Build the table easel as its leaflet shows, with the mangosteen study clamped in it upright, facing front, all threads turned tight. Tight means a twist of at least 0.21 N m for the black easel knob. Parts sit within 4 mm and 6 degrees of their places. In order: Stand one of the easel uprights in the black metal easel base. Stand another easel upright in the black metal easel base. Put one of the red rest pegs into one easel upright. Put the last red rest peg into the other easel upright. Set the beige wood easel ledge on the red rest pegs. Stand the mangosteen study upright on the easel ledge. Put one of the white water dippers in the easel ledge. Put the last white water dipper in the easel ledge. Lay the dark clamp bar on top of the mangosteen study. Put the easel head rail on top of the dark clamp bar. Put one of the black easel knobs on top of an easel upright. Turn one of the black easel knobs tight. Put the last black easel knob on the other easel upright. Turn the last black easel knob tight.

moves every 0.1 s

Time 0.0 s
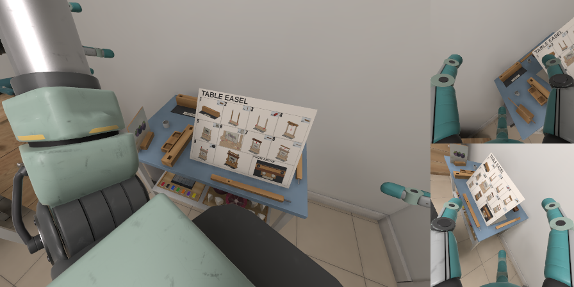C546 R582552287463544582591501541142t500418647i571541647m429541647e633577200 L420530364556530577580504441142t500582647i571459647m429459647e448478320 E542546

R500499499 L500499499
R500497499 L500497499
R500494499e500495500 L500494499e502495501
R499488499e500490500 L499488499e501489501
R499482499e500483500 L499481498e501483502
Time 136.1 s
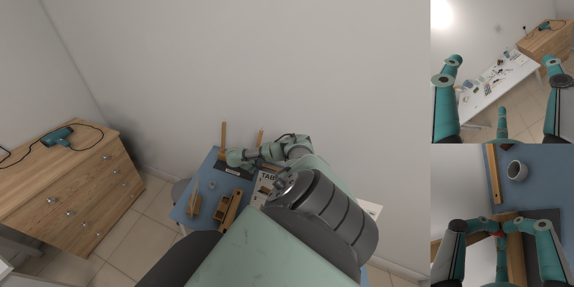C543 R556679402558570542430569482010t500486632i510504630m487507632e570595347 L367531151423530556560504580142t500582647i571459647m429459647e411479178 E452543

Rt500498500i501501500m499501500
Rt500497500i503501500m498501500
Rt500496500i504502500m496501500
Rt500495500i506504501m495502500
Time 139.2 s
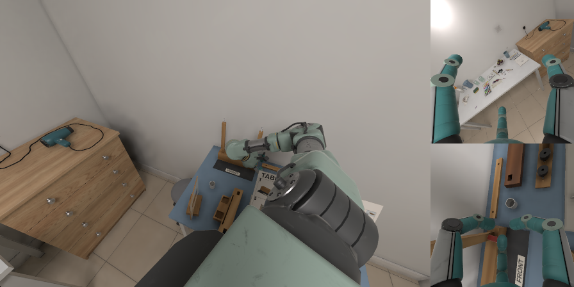C543 R560664387566572522445566449028t500478632i519511633m481511632e576584349 L367531151423530556560504580142t500582647i571459647m429459647e411479178 E452543

R534491479479494494500
R535493477478495495500
R536495476478495496500
R537496476478495496500
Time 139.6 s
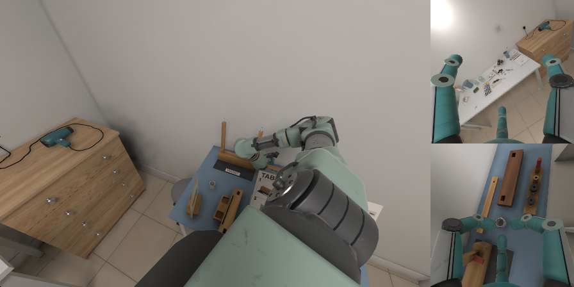C543 R572662379569572508453554430028t500478632i519511633m481511632e581577348 L367531151423530556560504580142t500582647i571459647m429459647e411479178 E452543

R538497475478494497500
R538499475478494498500
R538501475478495499500
R538503475478495499500
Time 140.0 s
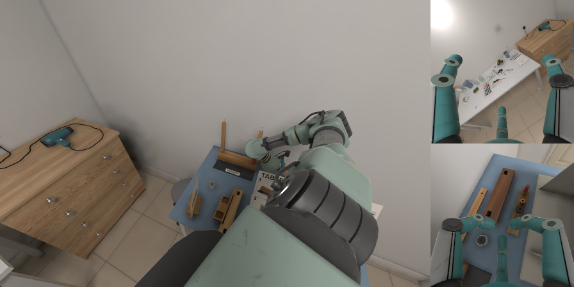C543 R585662371571570495460535415028t500478632i519511633m481511632e586572347 L367531151423530556560504580142t500582647i571459647m429459647e411479178 E452543

R537505476478495499500
R537507476478495500500
R535509477478495501500
R534511478478495502500
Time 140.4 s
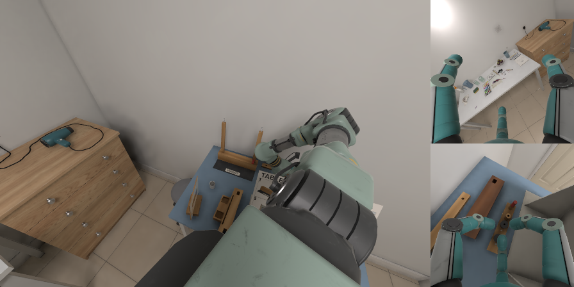C543 R598664363573566481465511407028t500478632i519511633m481511632e588570345 L367531151423530556560504580142t500582647i571459647m429459647e411479178 E452543

R531513480478496503500
R529515481478496503500
R527517482478496504500
R524518484478496505500
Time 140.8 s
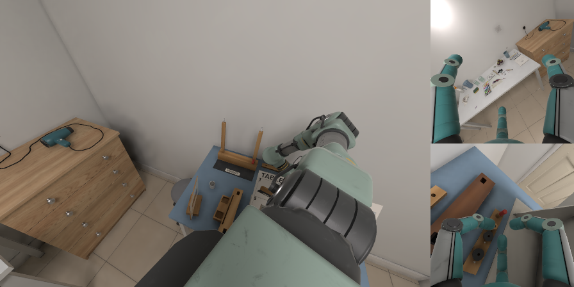C543 R608670356572562468470485406028t500478632i519511633m481511632e588574344 L367531151423530556560504580142t500582647i571459647m429459647e411479178 E452543

R521518486479496505500
R516518489482497505500
R511515492486498504500
R507510494490498502500
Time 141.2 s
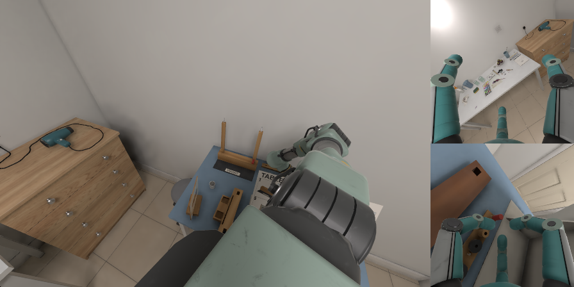C543 R614676352570557456475463411028t500478632i519511633m481511632e586583343 L367531151423530556560504580142t500582647i571459647m429459647e411479178 E452543

R504505497
hold
R501499499
hold
hold
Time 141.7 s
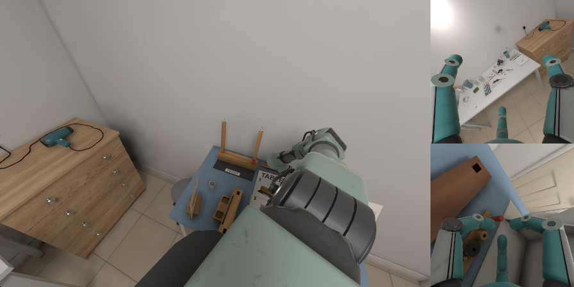C543 R615677351570555455476458412028t500478632i519511633m481511632e585586342 L367531151423530556560504580142t500582647i571459647m429459647e411479178 E452543

hold
R503502496
R507506493500500501500
R513511489
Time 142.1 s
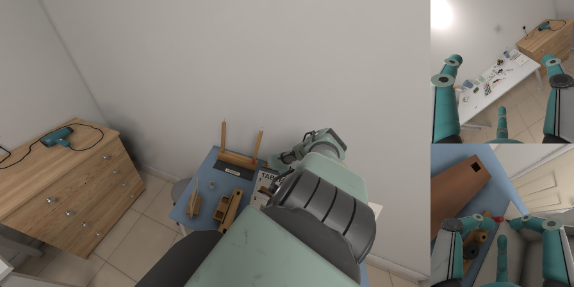C543 R616679350570555455476458412028t500478632i519511633m481511632e585586342 L367531151423530556560504580142t500582647i571459647m429459647e411479178 E452543

R517514487
R517513488
R514511489
R510507492
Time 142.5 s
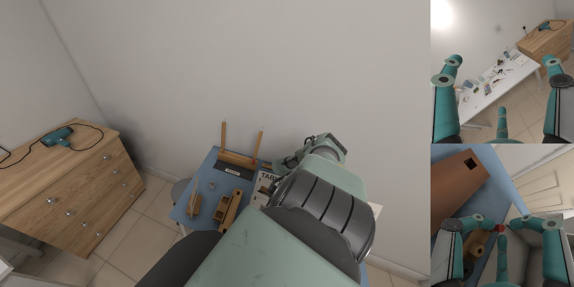C543 R622684347570556454476458412028t500478632i519511633m481511632e586589340 L367531151423530556560504580142t500582647i571459647m429459647e411479178 E452543

R507505494
R504502497
hold
hold
Rt500504500i497498500m503498500
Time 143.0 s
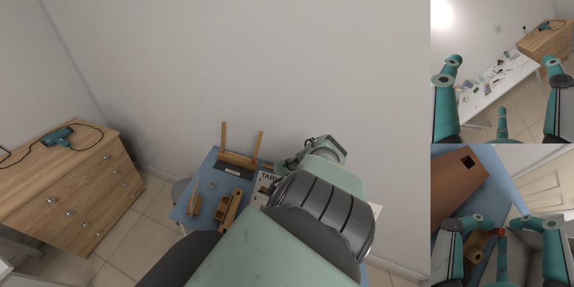C543 R623685346570556455476458412028t500478632i519511633m481511632e586590339 L367531151423530556560504580142t500582647i571459647m429459647e411479178 E452543

Rt500505500i496497500m504498500
hold
Rt500504500i496497500m504498500
Ri496498500m504498500
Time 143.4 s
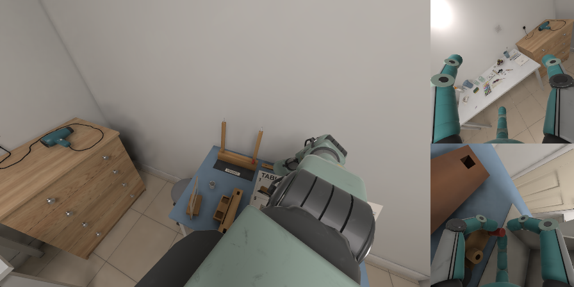C543 R623685346570556455476458412018t500483632i515509633m485509632e586590339 L367531151423530556560504580142t500582647i571459647m429459647e411479178 E452543

Rt500503500i496498500m504498500
Rt500499500i499500500m500499500
Rt500501499i497498498m502498498
Rt500504497i495497495m505496495
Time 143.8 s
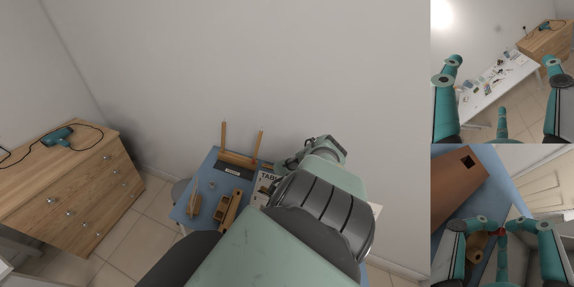C543 R623685346570556455476458412015t500484632i512507632m487508633e586590339 L367531151423530556560504580142t500582647i571459647m429459647e411479178 E452543

Rt500505497i494496495m507496495
hold
Ri498499499m504497498
Rt500503499i498499500
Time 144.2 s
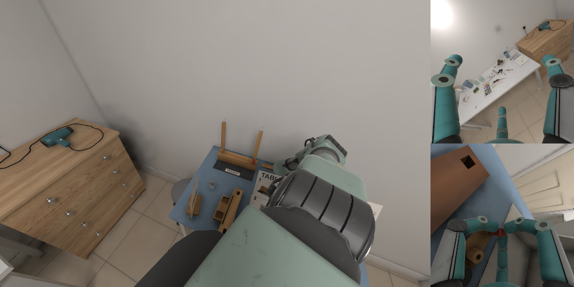C543 R623685346570556455476458412011t500485631i510505630m488508631e586590339 L367531151423530556560504580142t500582647i571459647m429459647e411479178 E452543

hold
hold
hold
hold
R500496499
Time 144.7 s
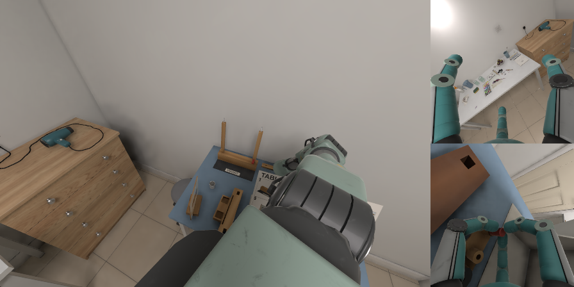C543 R623685346570556455476458412011t500485632i510506631m488508632e586590339 L367531151423530556560504580142t500582647i571459647m429459647e411479178 E452543

R500493499
R501486499
R501480499
R500478498
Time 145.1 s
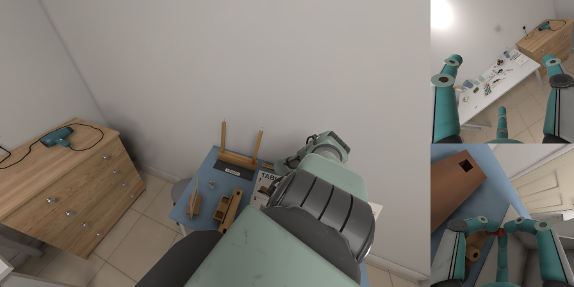C543 R623681346570556455476458412011t500485632i510506631m488508632e587586340 L367531151423530556560504580142t500582647i571459647m429459647e411479178 E452543

R500480498t500504498m503496498
R500486498
hold
hold
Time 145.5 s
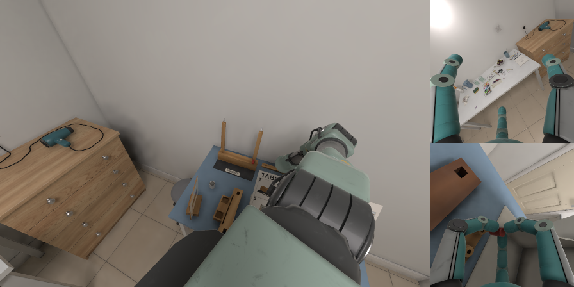C543 R623676346570556455476458412011t500485632i510506631m488507632e589581341 L367531151423530556560504580142t500582647i571459647m429459647e411479178 E452543

hold
R498497501502501500500
R495495502505501499500
R489490505510502498500
R483487508514503497500
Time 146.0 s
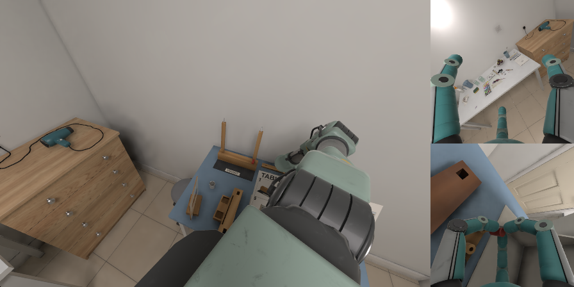C543 R621675346570557457475463411011t500485632i510506631m488507632e589578342 L367531151423530556560504580142t500582647i571459647m429459647e411479178 E452543

R476484513517504497500
R470483516519504497500
R465483519520505497500
R461484521521505497500
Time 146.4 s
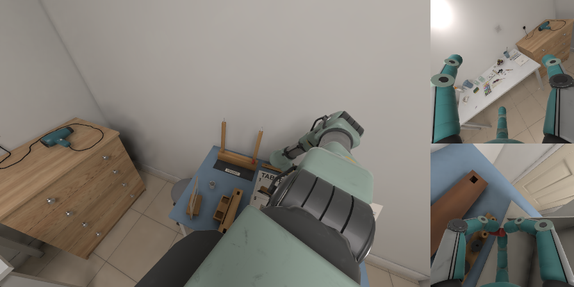C543 R612670352570563467470484406011t500485632i510506631m488507632e590571344 L367531151423530556560504580142t500582647i571459647m429459647e411479178 E452543

R457486523521506498500
R453487525521506498500
R450488527521506499500
R447490528521506499500
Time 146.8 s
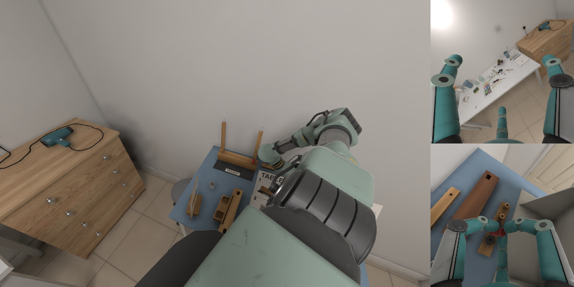C543 R596666361570568478463508407011t500485632i510506631m488507632e588570345 L367531151423530556560504580142t500582647i571459647m429459647e411479178 E452543

R446491529520506500500
R445492529520506501500
R446493530519506501500
R446495530519506501500
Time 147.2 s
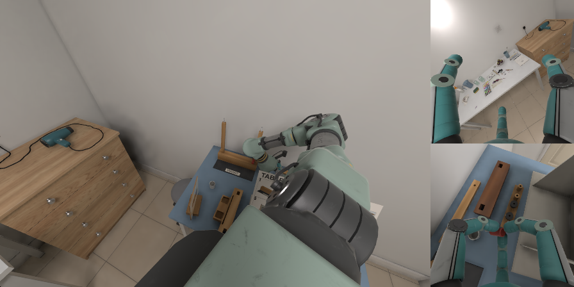C543 R578664371568573490457529415011t500485632i510506631m488507632e583576347 L367531151423530556560504580142t500582647i571459647m429459647e411479178 E452543

R446496530519506502500
R446497529519506502500
R447498529518506503500
R447499529518506503500
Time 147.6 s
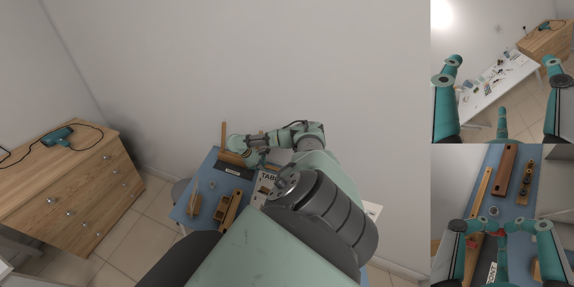C543 R559663382566575501450545426011t500485632i510506631m488507632e573585350 L367531151423530556560504580142t500582647i571459647m429459647e411479178 E452543

R446500530518507504500
R445501530519507504500
R445503529519507505500t500504497i499498498m503495497
R446504529520507506500t500505497i498497498m504494497
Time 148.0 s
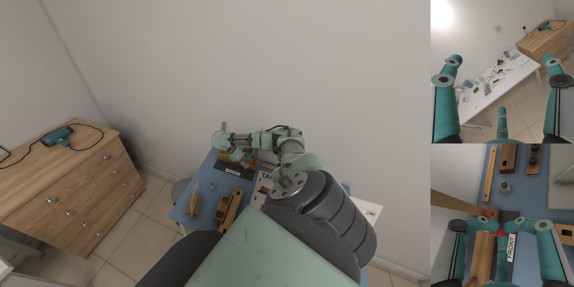C543 R540664393563577512442557442011t500485632i510506631m488507632e560592352 L367531151423530556560504580142t500582647i571459647m429459647e411479178 E452543

R448505528520507507500m505494496
R450506527520507507500t500506497i496496498
R454508525519507508500m505494496
R457509523519507508500t500506496
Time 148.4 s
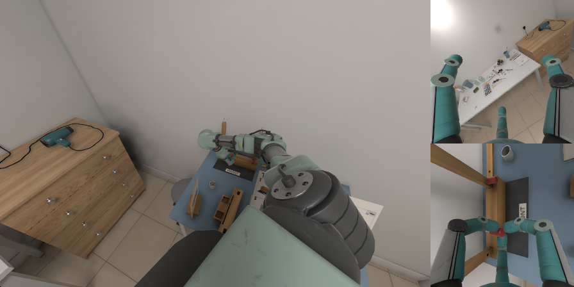C543 R522666403558578524432563461010t500485632i510505631m488507632e545598353 L367531151423530556560504580142t500582647i571459647m429459647e412479178 E452543

R461510521519507509500
R465512518518507509500
R472513516517507509500
R479515514516506509500
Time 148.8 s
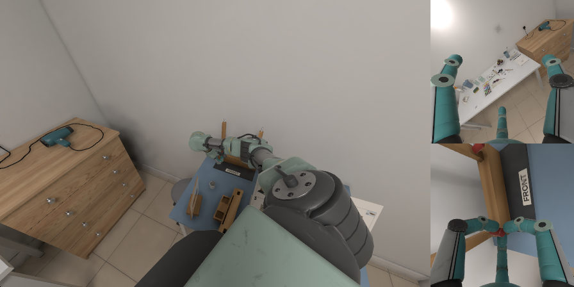C543 R510671410553577536423561481010t500485632i510505631m488507632e534602351 L367531150423530556560504580142t500582647i571459647m429459647e412479178 E452543

R488516511512504507500
R496516509509503505500
R502513506
R504509504t500504497i500499499m503495497
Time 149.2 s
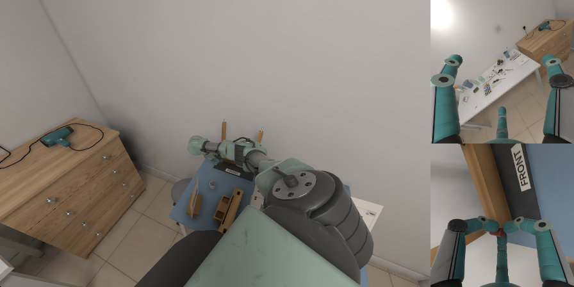C543 R507676414550576542419558492010t500485632i510505631m488507632e530604350 L367531150423530556560504580142t500582647i571459647m429459647e412479177 E452543

hold
R502501500
R501500499500499501500
hold
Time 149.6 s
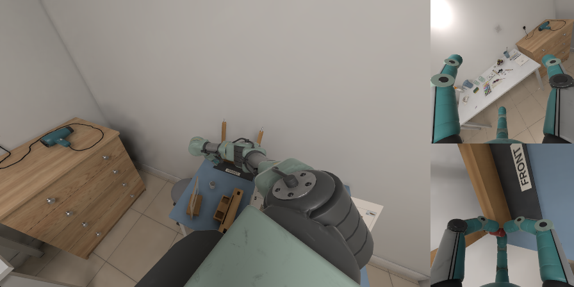C543 R507678414549576543418557492011t500485632i510505631m488507632e529605349 L367531150423530556560504580142t500582647i571459647m429459647e412479177 E452543

hold
R501498499
hold
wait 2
R502499500
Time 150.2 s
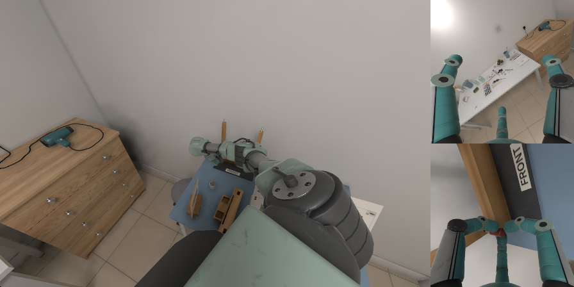C543 R507678414549576543418557491011t500485632i510505631m488507632e530605349 L367531150423530556560504580142t500582647i571459647m429459647e412479178 E452543

R503500501
R503500502
R502500503
R500499503500499500500
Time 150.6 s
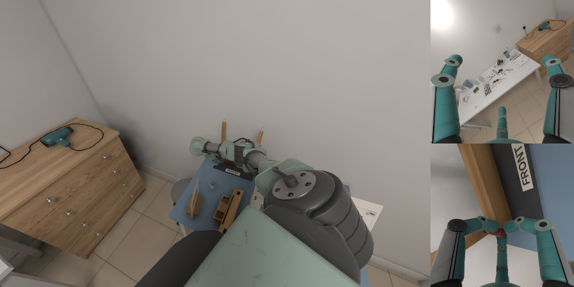C543 R508678415549576543418557491011t500485631i510505631m488507632e530605349 L367531150423530556560504580142t500582647i571459647m429459647e412479178 E452543

R500499503
R501499502
R501499501
hold
R500499501
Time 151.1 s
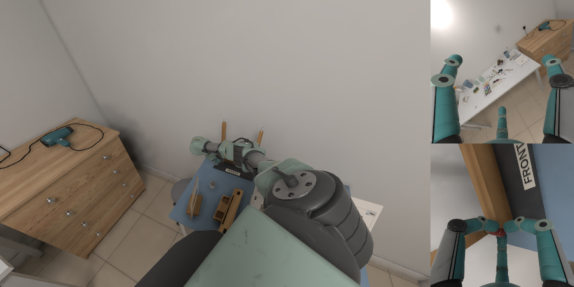C543 R508679416548576543418557491011t500485632i510505631m488507632e529605350 L367531150423530556560504580142t500582647i571459647m429459647e412479178 E452543

hold
R501499501
hold
R501499500
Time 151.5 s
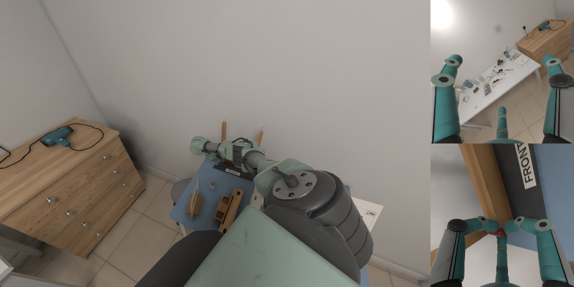C543 R508679417548576543418557491011t500485631i510505631m488507632e528604349 L367531150423530556560504580142t500582647i571459647m429459647e412479178 E452543

R501498500
R501498501
R502498502
R503498503
R503498504
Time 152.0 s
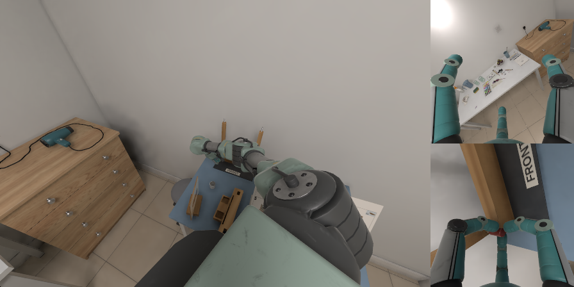C543 R508679418548576543418557491011t500485631i510505631m488507632e528604350 L367531150423530556560504580142t500582647i571459647m429459647e412479178 E452543

R504498504
R504498505
R503498505
R503499505
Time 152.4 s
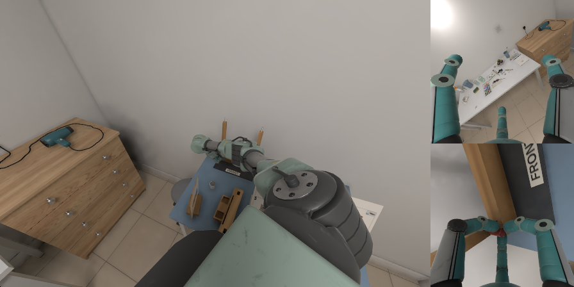C543 R509679420548576543418557491011t500485631i510505631m488507632e527604350 L367531150423530556560504580142t500582647i571459647m429459647e412479177 E452543

R503499504
R504498504
R503498503
R502498502
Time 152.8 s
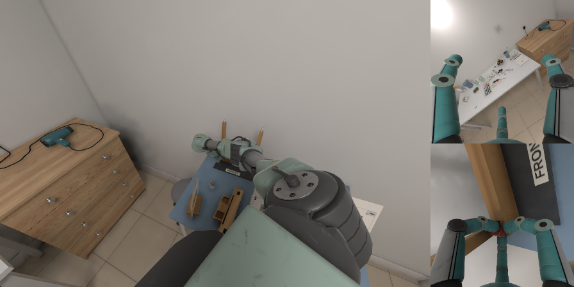C543 R510679421548576543418557491011t500485631i510505631m488507632e526603350 L367531150423530556560504580142t500582647i571459647m429459647e412479177 E452543

hold
hold
hold
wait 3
R502498499
